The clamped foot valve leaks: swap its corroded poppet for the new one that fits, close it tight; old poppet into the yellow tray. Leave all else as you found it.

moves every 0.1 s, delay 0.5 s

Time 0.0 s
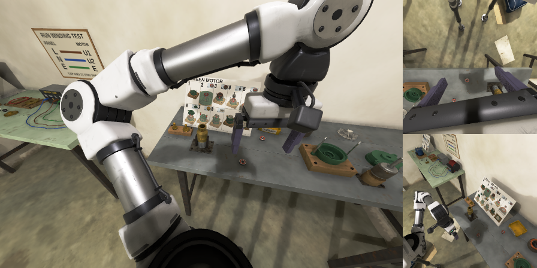C541 R534559301500600500400500500110e452535307

hold
B504497500
B514490500
B526481500
B538472500
B544467500
B546466500
B542469500
B535475500
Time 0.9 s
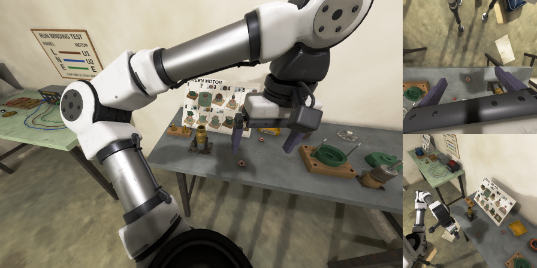C541 R535559301500600500400500500110e452536307

B523483500
hold
hold
hold
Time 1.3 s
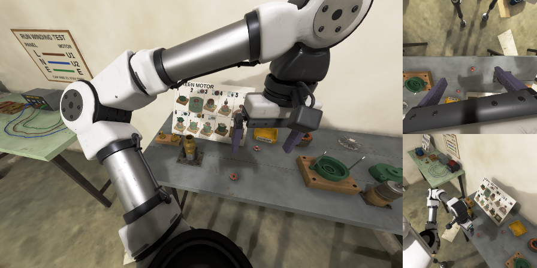C541 R534559301500600500400500500110e450535304

hold
hold
hold
hold
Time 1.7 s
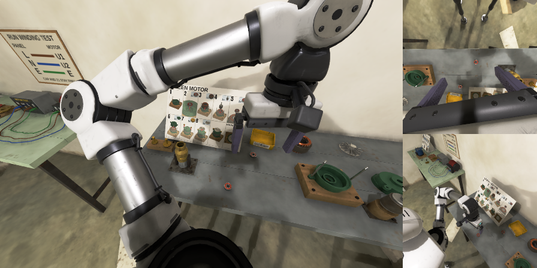C541 R534559301500600499400500500110e451535307

R495503505500501500460
R488507511500502500500
R477512519500503500500
R467516527500503500500e472523490
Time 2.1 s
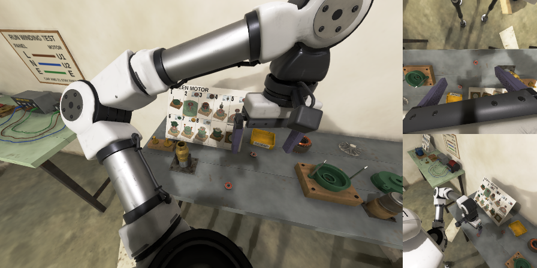C541 R534559301500600500400500500110e451535307

R461520533500503500500e463512471
R458521535500504501500e464504462
R457521535500504501500e470508467
R458521536501504500500e475508470
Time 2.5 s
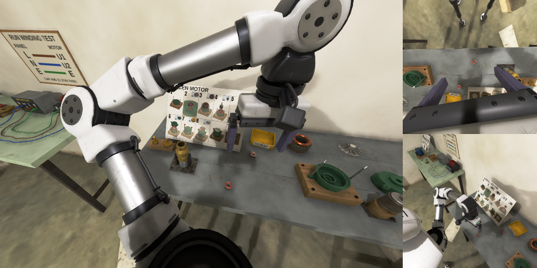C541 R531561304500600500400500502100e450538307

R458521536501504500500e479506472
R457521536501504501500e483504475
R458522536500504501500e487509484
R459523535500504500500e490505485
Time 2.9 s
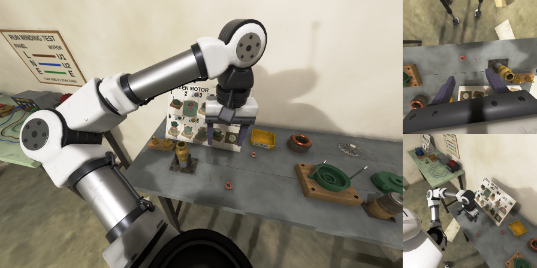C541 R515569318500600499400500507070e436545298

R463524532501503500500e492506488
R468524527501503501500e493511494
R479522518501503501500
R489518510501502500500
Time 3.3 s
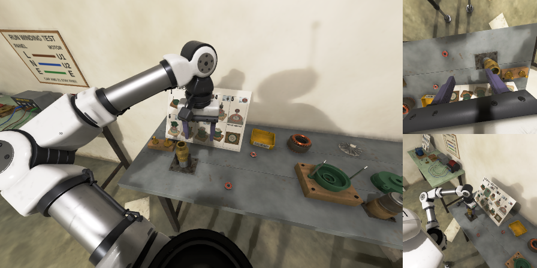C541 R499577331500600500401500512070e427548287

R496512504
R499506502
hold
R501501500
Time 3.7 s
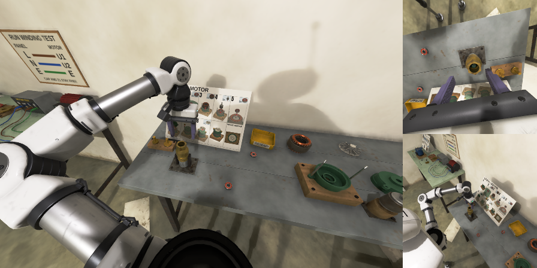C541 R482589345500600499402500518070e423552282

hold
hold
R500505497500501500500
R500511494
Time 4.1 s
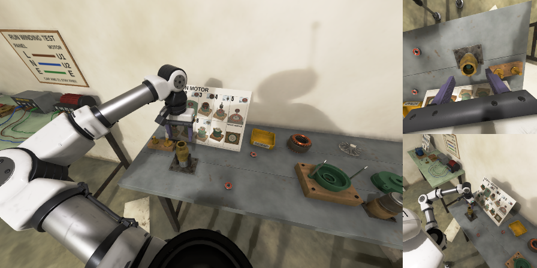C541 R481593347500600500402500519070e422555282

R500518494500501501500
R501521497
R501516499500501500500
R500509500
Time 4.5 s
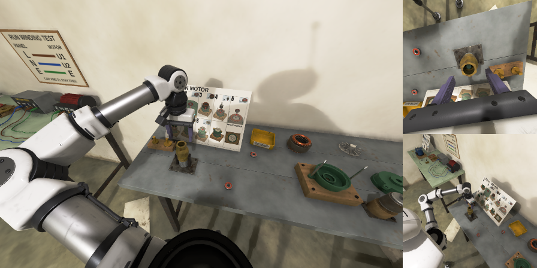C541 R481593347500600500402500519070e422556282

hold
R500501500
R500500500500500500460
R500500500500500500460
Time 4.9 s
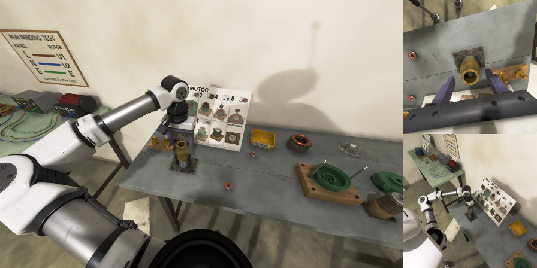C541 R481600345499600500402499520070e420559281

R500500500500500500460
hold
R500500500500500500460
R500500500500500500460
R501500500500500500490
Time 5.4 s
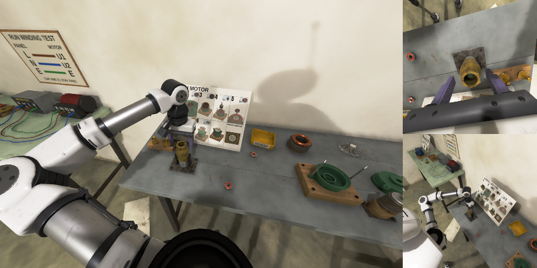C541 R481602345500600500402500521070e420560281

R501500500500500500490
R501500500500500500490
hold
hold
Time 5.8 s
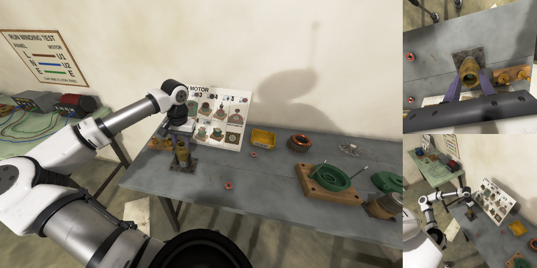C541 R481602345500600500402500521038e420560281

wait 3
R501500500500475500500
R501500500500450500500
R501500500500438500500e504475492
R500500500500437500500
R500500499501438500500e504482494
R500500499501439500500e501493496
R500500499501439500500e501498499
R500500499501439500500e500500499
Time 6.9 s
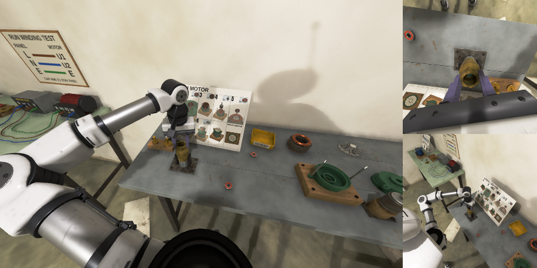C541 R481602345500600500403500476038e420557280

R500500499501438500500e500499499
R500500499501438500500e500498498
R500500499501439500500e499503500
R500500499501439500500e500500499
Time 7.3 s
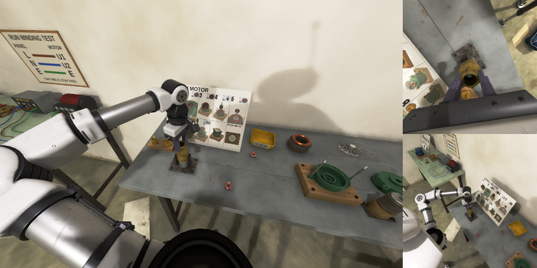C541 R481602345500600500459500409038e422550278

R500499498501439501500e499501499
R500499498501438501500e500498498
R500499498501438501500e499502500
R500500498501439501500e501497499
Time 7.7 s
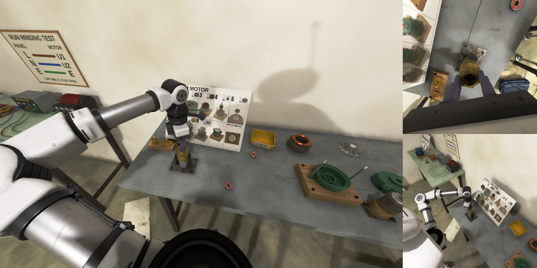C541 R481602345500600499545499411038e422549278

R500499498500439501500e500500500
R500499498500439500500e501495497
R501499498500439500500e500500500
R501500498500439500500e500500500
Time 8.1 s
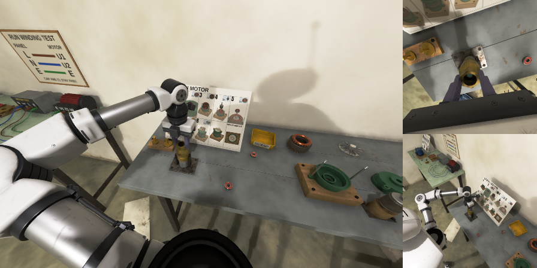C541 R481602345500600500595499469038e422550278

R501500498500439500500e499502500
R501500498501438500500e501495497
R501500499501438501500e500499499
R501499499500443500513
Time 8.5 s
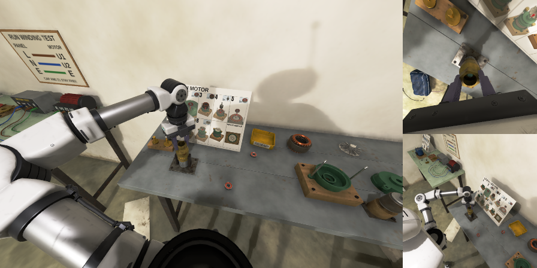C541 R481602345500600500577500564038e422549277

R501500499500464500500e501495498
hold
R501499499500498500500
R500499500500504500500
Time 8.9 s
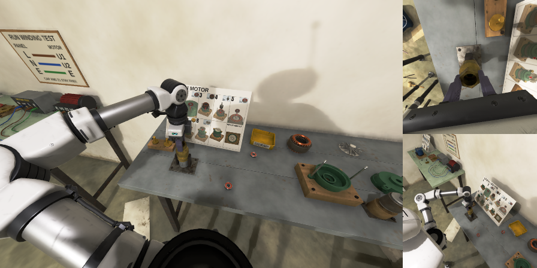C541 R481602345500600500498500600038e422548277

R500500500500524500500
R500501500500546500500
R500500500500558500500
R500500500500560500500e496524509
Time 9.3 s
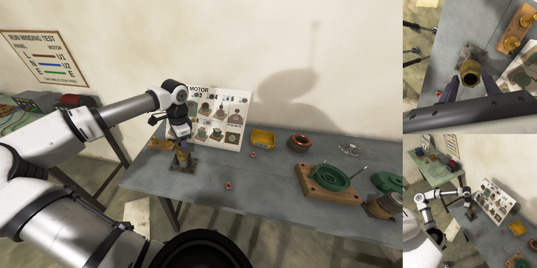C541 R481602345500600500456500590051e423547277

R500500501500560500500
R500500501500559500500e498512504
R500500500500559501500e500503502
R500500499500560501500e500502501
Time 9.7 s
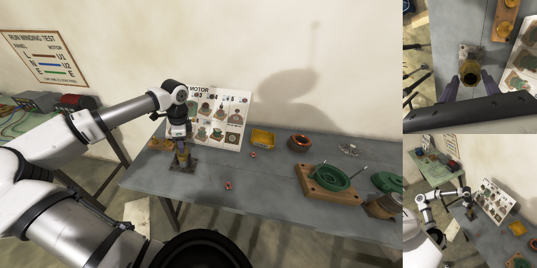C541 R481602345500600500488500599051e422551278

R500500500499560500500e500500500
R500500500499560500500e500499500
R500500500499560500500e500497499
R500500500500560500500
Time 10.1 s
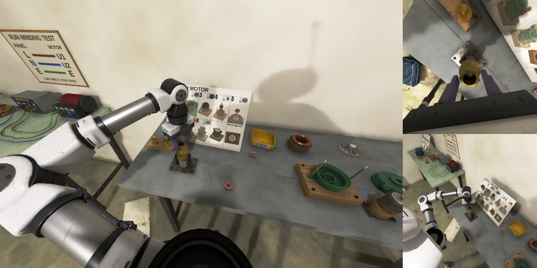C541 R481602345500600500576500565051e420559281

R500500500500559500500e500499499
R500500500499559500500e500500500
R500500500499560500500e501495499
R500501500499560500500e499502500
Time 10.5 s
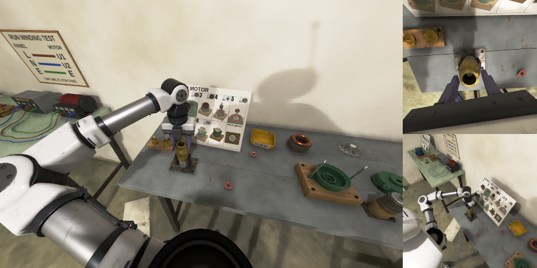C541 R481602345500600500599500483051e420559281

R500500500500560500500e500500500
R500500500500560500500e500500500
R500500500499559500500e500498499
R500500500499559500500e500498499
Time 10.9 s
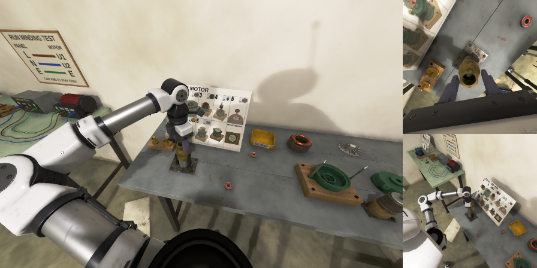C541 R481602345500600500560500420051e420559281

R500500500499560500500e500502501
R500500500500560500500e500499499
R500500500500560500500
R500500500500556500460e500498499
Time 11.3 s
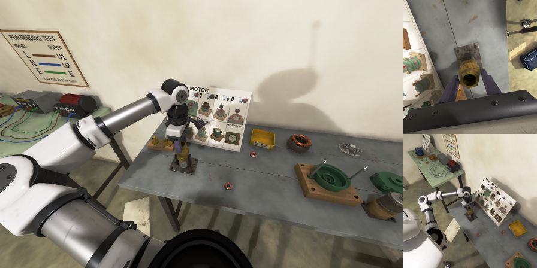C541 R481602345500600500477500403051e420559281

R500500500499536500460e501491497
R499499500500513500460
R500500500500502500500
hold
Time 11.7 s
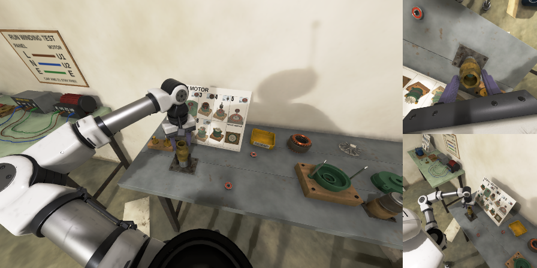C541 R481602345500600500406500465051e420559281

hold
hold
hold
R500500500500500500461
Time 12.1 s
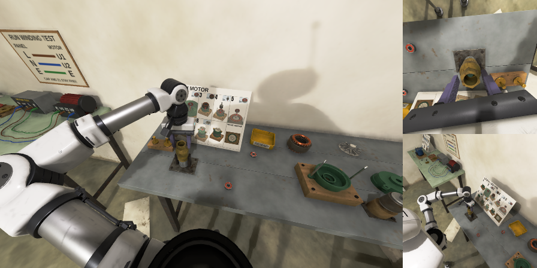C541 R481602345500600500400500507051e420557280

hold
hold
hold
R501500500500482500500
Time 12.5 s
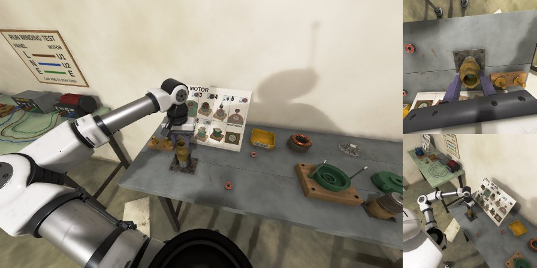C541 R481602345500600500400500507038e420557280

R500500500500463500500
R500500500501449500500
R500500500501442500500
R500500500501439500500e503488496
R500500500501439500500e502491497
R499500500501439500500e500499499
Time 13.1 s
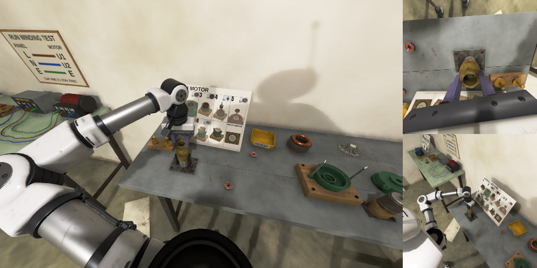C541 R481602345500600500400500505038e420556280

R499500500501438500500e499501499
R499500499501438500500e499504500
R499500499501439500500e500499498
R499500499501439501500e500500499
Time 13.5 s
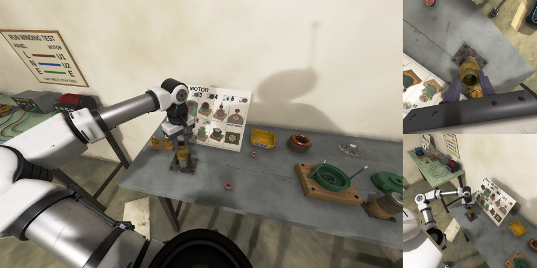C541 R481602345500600500432500426038e422550278

R499500499501438501500e499503500
R499500498501438501500e499501499
R499500498501439501500e500499499
R499500498500439501500e500496498
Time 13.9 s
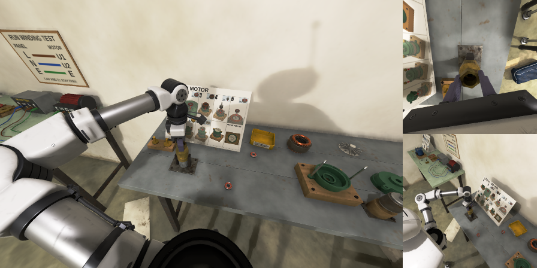C541 R481602345500600500515499401038e422550278

R500500498500439501500e499502500
R500500498500439501500e500497498
R500500498500439501500e499501499
R500500498500438500500e501496498
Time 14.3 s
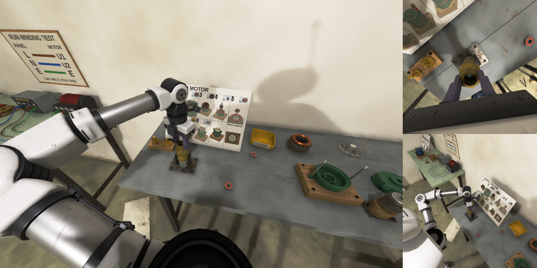C541 R481602345500600500587499450038e422550278

R501500498500438500500e500500500
R501500498500439500500e500499499
R501500498500439500500e499503501
R501500498500439500500e501495498
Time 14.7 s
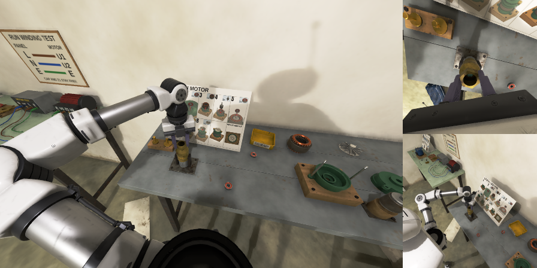C541 R481602346500600500593500536038e422549278

R501500499501443500513
R501500499501463501500
hold
R501500499500498500500
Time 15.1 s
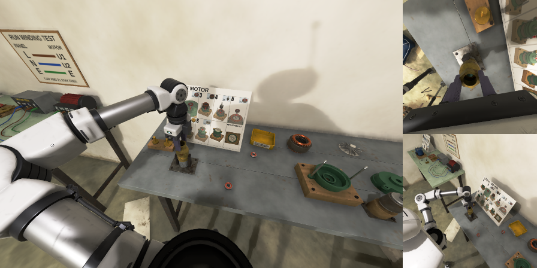C541 R481602345500600500530500595038e422549277

hold
hold
R500500501500505500500
R500500501500525500500
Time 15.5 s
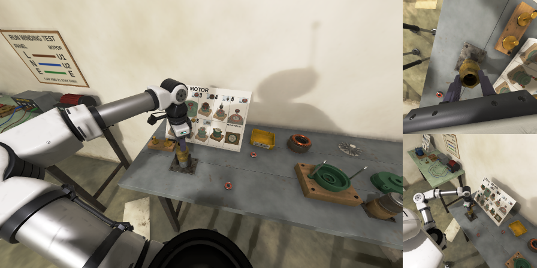C541 R480602345500600500456500590038e423545276

R500500500500546500500e494521507
R500500500500557500500
R500500500500559500500
R500500500500560500500e497522509
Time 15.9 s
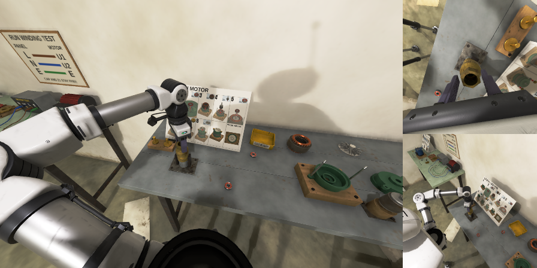C541 R481602345500600500454500589051e423545276

R501500500500560501500
R500500500500560500500e499508503
R500500500499560500500
R500500500499560500500e500499500
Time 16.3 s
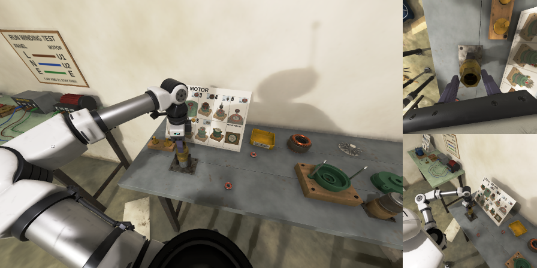C541 R481602345500600500497500600051e421551278

R500500500500560500500e500499499
R500500500500559500500e500499499
R500500500500559500500e500500500
R500500500499560500500e500498499
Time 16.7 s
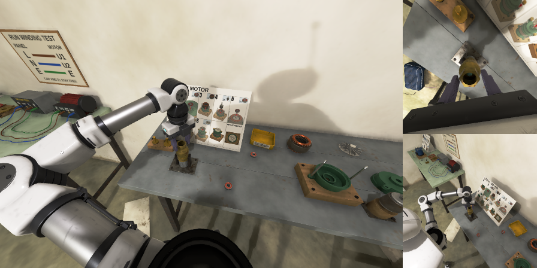C541 R481602345500600500582500557051e420558281

R500500500499560500500e500498499
R500500500500560500500e499505501
R500500500500560500500e500498499
R500500500499560500500
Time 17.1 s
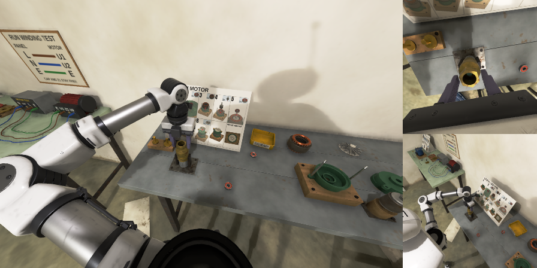C541 R481601345500600500597500474051e420559281

R500500500499559500500e500498499
R500500500500559500500e500501500
R500500499500560500500e500495497
R500500500499560500500e500499500
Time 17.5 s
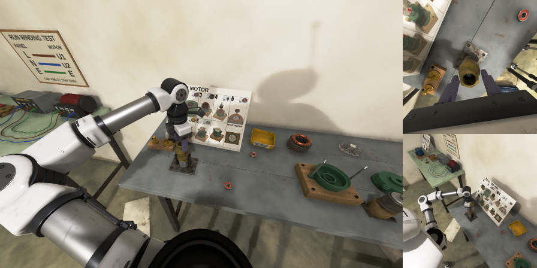C541 R481601345500600500542500409051e420559281

R500500500499560500500e500499500
R500500501500560500500e500502501
R500500500500555500460
R500500500500535500460
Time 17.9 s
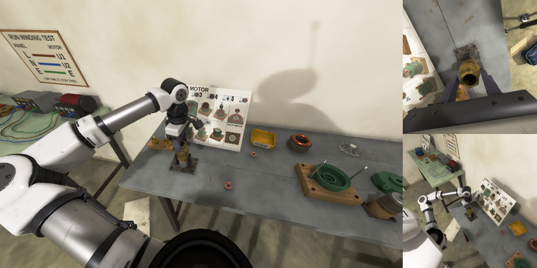C541 R481601345500600500458500409051e420559281

R500500500500514500460
R500500500500502500460
R500500500500500500462
hold
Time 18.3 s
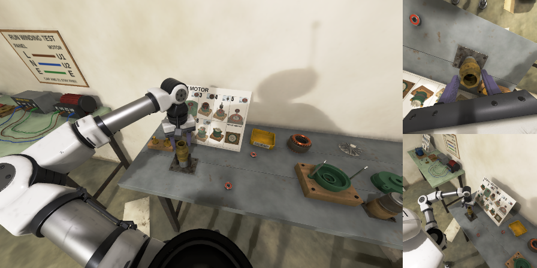C541 R481601345500600500403500474051e420559281

hold
hold
R500500500500483500500
R500500500500465500500
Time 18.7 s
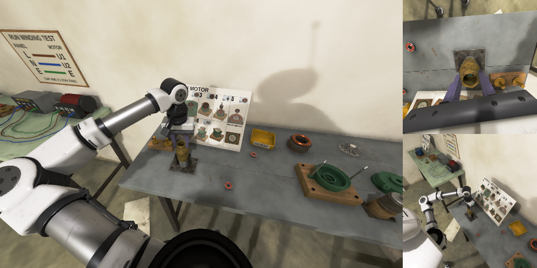C541 R481601345500600500400500506038e420561282

R500500500500452500500e503480493
R500500500500444500500
R500500500500439500500
R500500499500439500500
R500500499501439500500e502491497
